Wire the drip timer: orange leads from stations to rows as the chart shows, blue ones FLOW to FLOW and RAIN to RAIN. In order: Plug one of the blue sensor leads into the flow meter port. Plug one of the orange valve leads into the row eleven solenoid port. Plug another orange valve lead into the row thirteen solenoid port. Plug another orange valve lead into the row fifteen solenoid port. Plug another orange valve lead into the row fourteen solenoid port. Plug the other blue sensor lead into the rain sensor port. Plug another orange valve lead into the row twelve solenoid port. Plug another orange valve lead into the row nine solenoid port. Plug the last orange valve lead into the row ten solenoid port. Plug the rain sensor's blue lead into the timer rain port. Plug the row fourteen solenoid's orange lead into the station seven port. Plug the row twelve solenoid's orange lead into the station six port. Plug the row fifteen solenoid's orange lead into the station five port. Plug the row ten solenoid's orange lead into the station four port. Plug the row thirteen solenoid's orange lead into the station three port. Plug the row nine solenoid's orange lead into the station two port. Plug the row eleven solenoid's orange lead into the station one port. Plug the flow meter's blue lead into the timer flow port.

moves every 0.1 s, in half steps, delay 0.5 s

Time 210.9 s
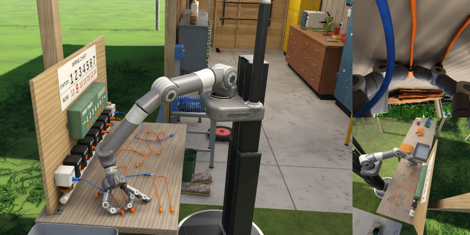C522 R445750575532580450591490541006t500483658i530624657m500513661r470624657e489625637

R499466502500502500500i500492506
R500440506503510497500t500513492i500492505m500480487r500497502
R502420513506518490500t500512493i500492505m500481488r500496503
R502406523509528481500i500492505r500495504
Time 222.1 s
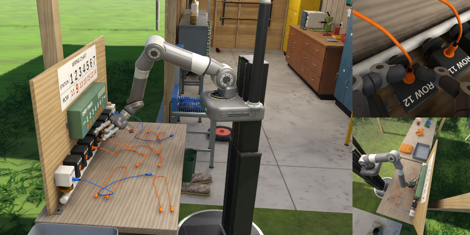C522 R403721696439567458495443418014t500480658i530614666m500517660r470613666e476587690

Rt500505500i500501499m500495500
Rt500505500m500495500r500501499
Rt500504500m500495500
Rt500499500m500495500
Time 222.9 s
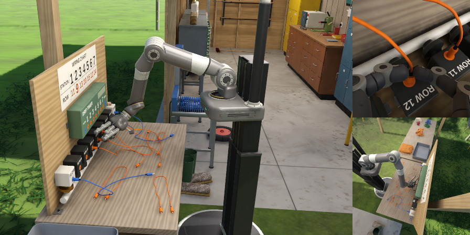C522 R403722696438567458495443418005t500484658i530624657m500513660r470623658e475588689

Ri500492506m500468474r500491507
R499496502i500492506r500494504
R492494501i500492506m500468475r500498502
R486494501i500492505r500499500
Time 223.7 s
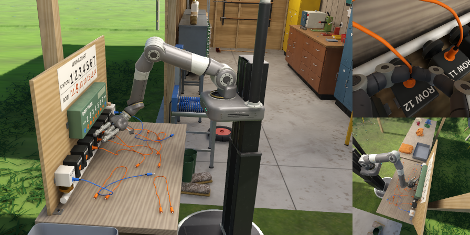C522 R403722695439567458495443418000t500487657i530611668m500509659r470607671e475589689

R469488502i500496502r500495503
Ri500496502r500495503
hold
Ri500497501r500498501
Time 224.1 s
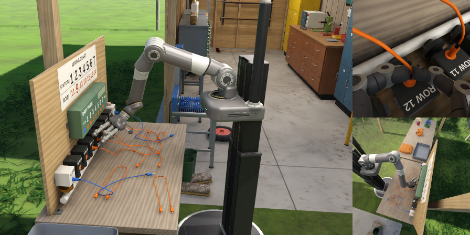C522 R402722696439567458494443418000t500487657i530603673m500509659r470606671e475589689

R470490504m500469476r500500499
R483494501t500514491i500506497m500478484r500503498
R496500499500500500500t500501497i500518489m500496495r500515491
R497500497t500491501i500521487m500511500r500523484
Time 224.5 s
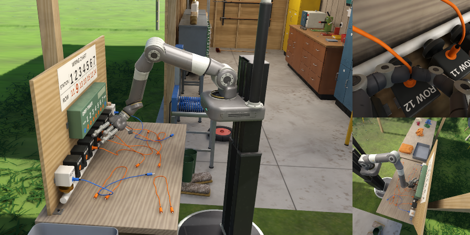C522 R402722696439567458494443418000t500487657i530598675m500509659r470600675e475589689

Rt500489502i500519487m500513502r500520485
Rt500489503i500512491m500514503
R502500501t500492501i500507494m500506501
R506496505t500498500m500501500
R508488509t500501500i500502498
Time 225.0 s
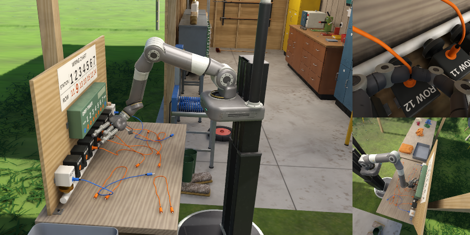C522 R402722696439567458494443418001t500485656i530607670m500510658r470609669e475589689

R511482512t500502500
R512478513
R520476507
R531474501
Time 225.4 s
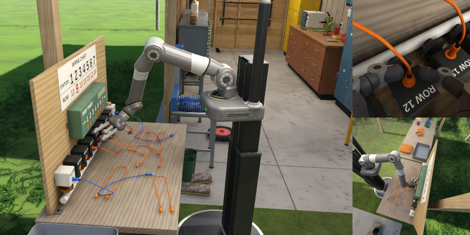C522 R401722695439567458494443418024t500475658i530622659m500523660r470624657e475589689

R548466497e520460489
R562456496
R570450492
R567452487501496498500
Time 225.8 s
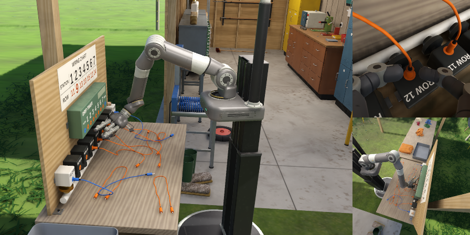C522 R404718698439567458494443418023t500476658i530624657m500522660r470624657e477584690

R544462456508480499500
R516474421513464501500
R497488400516456500500e520490440
R488498395517454502500e514502435
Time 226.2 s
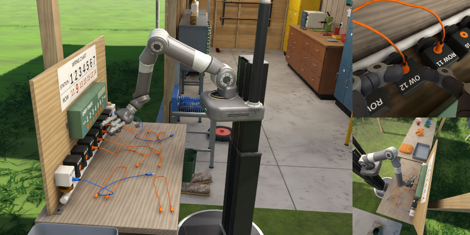C522 R413711697439567458494443418022t500476658i530624657m500522660r470624657e481577689

R487506396517452504500e508512438
R487514396516452506500e504520443
R487522396515454507500e500528445
R486528398513456509500e499534443
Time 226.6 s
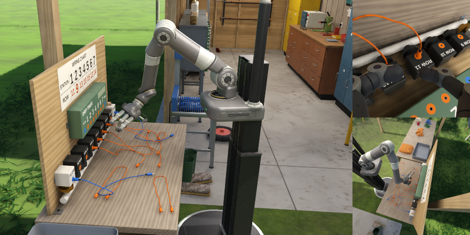C522 R423702685447570452510449415022t500476658i530624657m500522660r470624657e489567680

R487534402512456510500e496542446
R489540403512456510500
R489544406511458512500
R489548406508460512500
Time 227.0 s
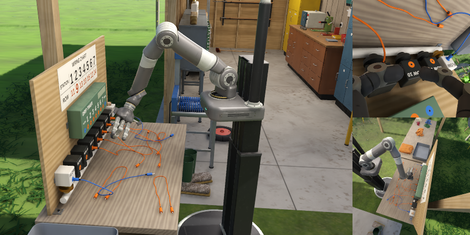C522 R421704665461574446538460417022t500476658i530624657m500522660r470624657e490569670

R489554409508460512500
R490556414507462514500
R492556421505466512500e497568461
R492552430505470512500
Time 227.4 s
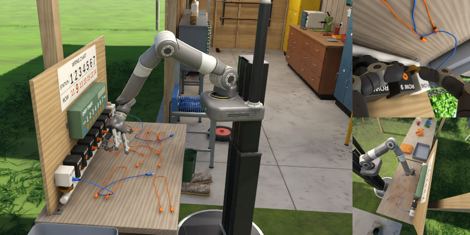C522 R419713640476578442570473434022t500476658i530624657m500522660r470624657e489581655

R495540448502478510500
R495526469500488506500
R498510487500494503500
hold
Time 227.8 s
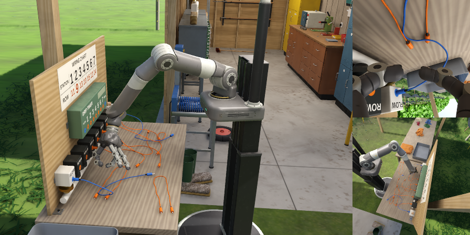C522 R416725620487580441589483458022t500476658i530624657m500522660r470624657e487596647

R500500500
hold
R498500499
R492498488
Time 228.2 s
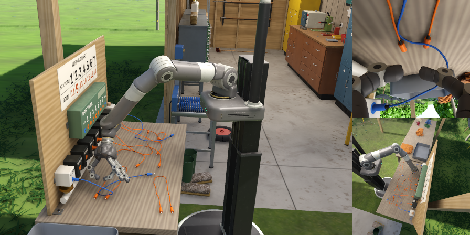C522 R415733610491580441595489471022t500476658i530624657m500522660r470624657e487604644

R485498474500502500500
R479502463
R474506459
R481520470
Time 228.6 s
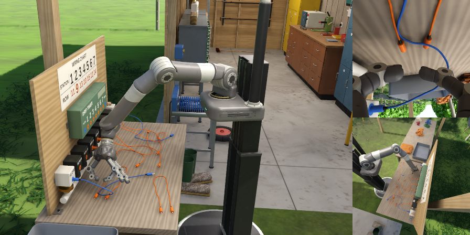C522 R415733610491580441595489472022t500476658i530624657m500522660r470624657e487604644

R491536486502502501500
R497544497
R500544500
R500544500
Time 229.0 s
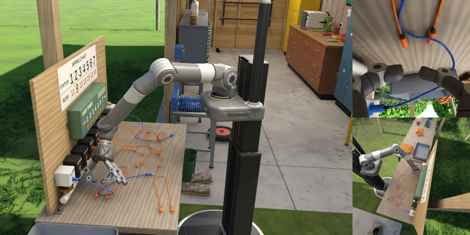C522 R412733604491580441595489471022t500476658i530624657m500522660r470624657e487608642

R500542503
R503532508
R505520515
R504508520
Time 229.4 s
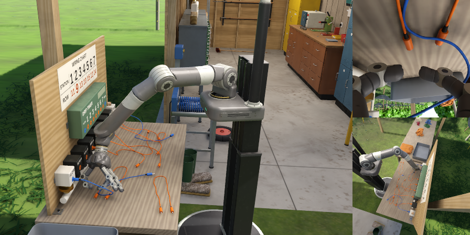C522 R410741601490581442595490470022t500476658i530624657m500522660r470624657e486616642

R507502522
R505502515
hold
hold
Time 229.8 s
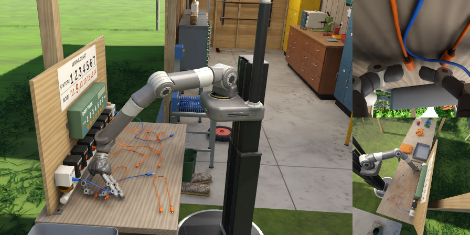C522 R410749602490581442595490470022t500476658i530624657m500522660r470624657e484621644

hold
Rt500504500m500495500
hold
Rm500495500
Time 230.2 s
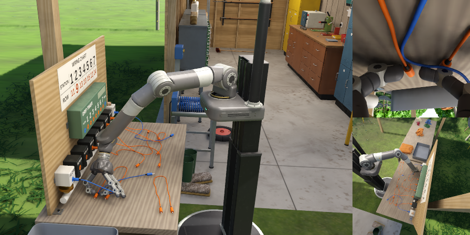C522 R411750605490581442595490470022t500477658i530624657m500522660r470624657e484620644

Rt500503500m500495500
Rt500503500m500495500
Rt500503500m500495500
Rt500500499m500498499
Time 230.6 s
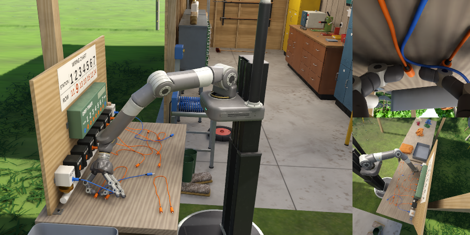C522 R411750605490581442595490470018t500478658i530624657m500520660r470624657e484620644

Rt500502499i500498502m500495497r500497502
Rt500503499i500496504m500494497r500496504
Ri500495504r500496504
R503496500t500503499i500495504m500494498r500495504
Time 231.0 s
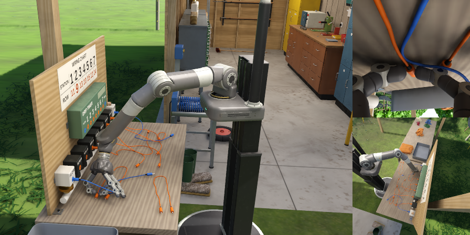C522 R411750605490581442595490470010t500481658i530624657m500514660r470624657e484620644

R513486501t500504499m500493497r500498502
R526470501498500499500t500505498i500495504m500493496r500498501
R538452511498504496500i500495504m500492496r500497502
R540438530498508490500t500506497i500494504m500491495r500498501e514428496
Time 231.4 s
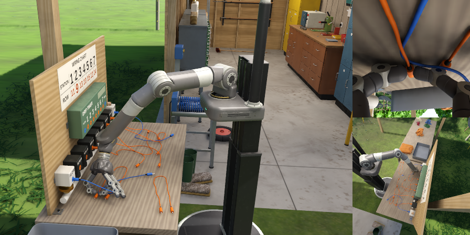C522 R411750605490581442595490470007t500482657i530623658m500512660r470622659e484620644

R536434563496514480500t500507497i500495504m500490495r500502498
R529432591494520471500t500507496i500496503m500489494
R523430608492522467500t500508496m500488494r500505496
R522426609489522467500m500487493
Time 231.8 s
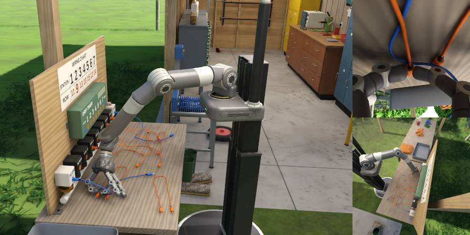C522 R414747605491581441595489470006t500482658i530619662m500512660r470620661e485616643

R524422603486522467500t500509495
R524416600486524467500m500486492
R522412596485522468500m500485491r500504497e495446575
R522408593482522469500t500510494i500499500
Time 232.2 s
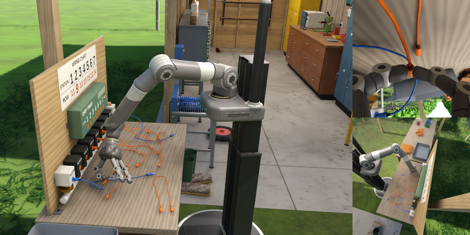C522 R422733618494580440589477460006t500482658i530613667m500512660r470612667e486599648

R519404585481522470500t500511494i500499501m500484490
R514396581478522470500
R511390573477522472500i500499501m500482489r500501499
R509386563475520473500t500512493i500499500
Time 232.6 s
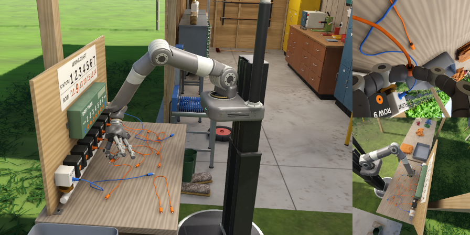C522 R427715640501574433572453449006t500482658i530611667m500512660r470613667e483585664

R505382552471520475500m500481488
R503378545470522477500t500513492i500499501r500502499e533456569
R503376537470520479500i500498501m500480487
R501374527470520482500
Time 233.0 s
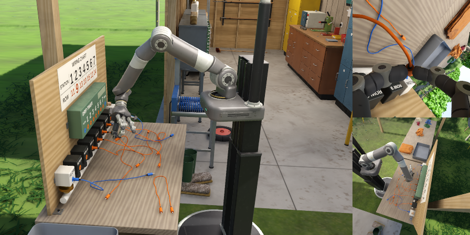C522 R432691660503562422547430446006t500483658i530611668m500512660r470615665e485570686

R498372514469520484500t500514491i500498501m500479486
R498370506471518485500t500515491i500498501m500478486r500499501
R496370499475514489500
R499370492481508494500t500516490i500498501m500477485r500498501
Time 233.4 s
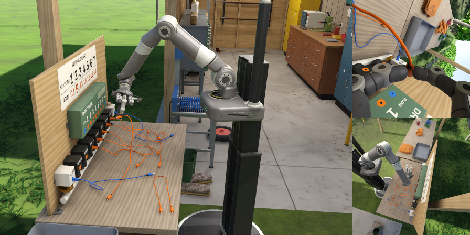C522 R433668670499548412527416454006t500482659i530610668m500512660r470613667e491561698

R502370486491504498500i500498501m500476484
R504370480
R505372470t500517489i500498501m500475483r500496503
R507384453t500518488i500498502m500475482r500494504
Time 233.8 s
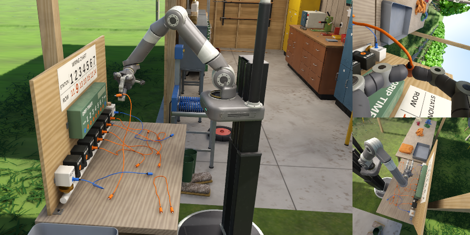C522 R432640673490529405510405470006t500482659i530607670m500511660r470615665e503550707

R508414420
R511442393t500518487i500497501m500473481r500498501
R512464376t500519487i500498501m500473480r500497501
R512480373497500500500
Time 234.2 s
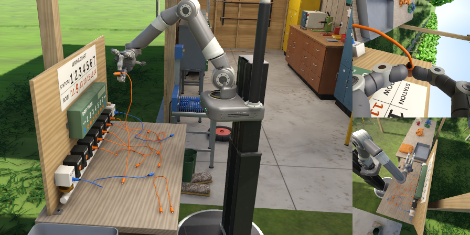C522 R433608669486523404506403476006t500482659i530605671m500511660r470612667e522537706

R512496373t500520486i500498501m500472479r500496502
R512510373m500471479r500495503
R514522374
R513532381t500521485i500498501m500470477r500496502e492502467
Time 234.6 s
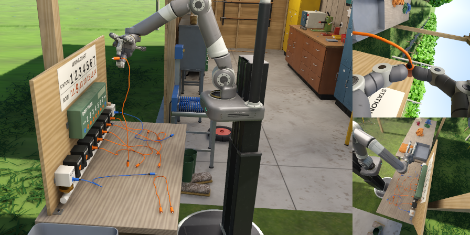C522 R435591650486522404507403476006t500482659i530601673m500511660r470607671e533532700

R510538397
R507536419t500522484i500498501m500469476r500497501
R505528446
R502520467i500498501m500468475r500498501
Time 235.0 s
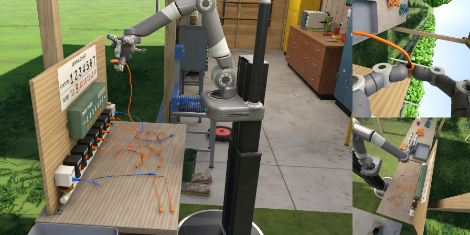C522 R438590622487521403507403478006t500482659i530600674m500511660r470602673e535532694

R502510486t500523483i500497501r500498501
Rt500520486i500495502m500472480r500496502
Rt500517488i500492503m500477484r500492503
Rt500513491i500492503m500482489
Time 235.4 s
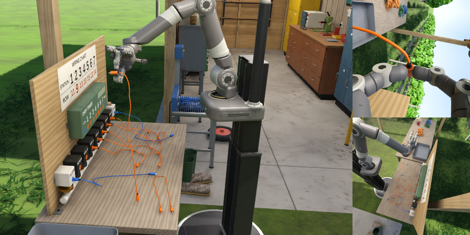C522 R440598601487521403507403478006t500482659i530598675m500511660r470597675e532533689

Rt500512492i500497501m500484491r500497501
Ri500502499r500502499
hold
Ri500504499m500484490r500504499
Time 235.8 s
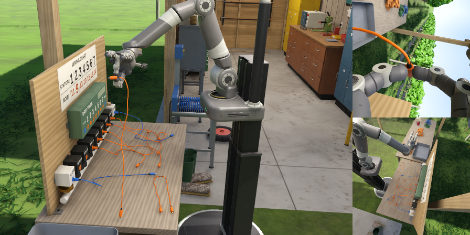C522 R440599598486521403507403478006t500482659i530595676m500511660r470595676e531533688

hold
hold
R500510497502500501500
R501526490504502501500
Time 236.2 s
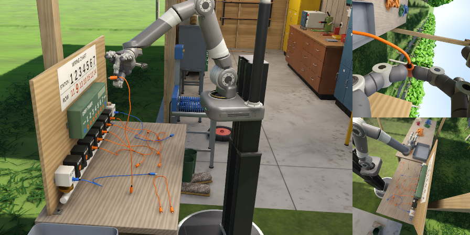C522 R440599598486521403507403478006t500482659i530589678m500511661r470590678e531533688

R502552486507506501500
R502576486510510504500
R502600491515512505500
R501618498519514506500t500514491i500501499m500480487r500501499
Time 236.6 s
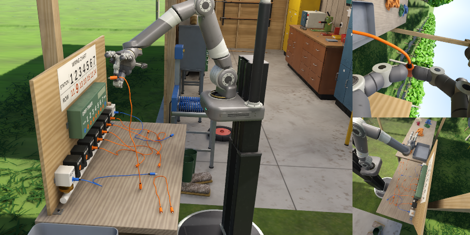C522 R440600598486521403507403478006t500482659i530593677m500511661r470594677e531533688

R503626505520516507500t500516489m500477484
R505628512520518507500t500518488m500474482
R507626517520516507500t500520486m500471479e473522464
R504626522522516506500t500522484m500469476e469526457
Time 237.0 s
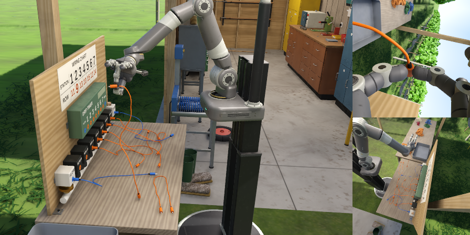C522 R440610595482526405507404472006t500482659i530593677m500511661r470594677e529535686

R499626526522516506500t500523483m500468474e463532457
R495626530522516506500e458540453
R491624532522516506500
R485622532522516506500
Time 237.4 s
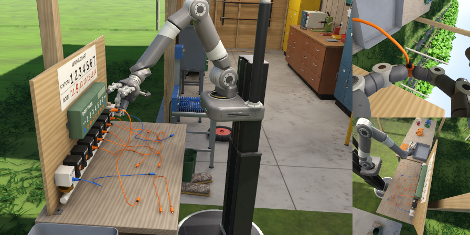C522 R441641597469539413508410457006t500482659i530594676m500511661r470595676e521540678

R480620533522516506500
R471618533522516506500
R463616531522516506500e461578432
R451612526522516506500e467586431
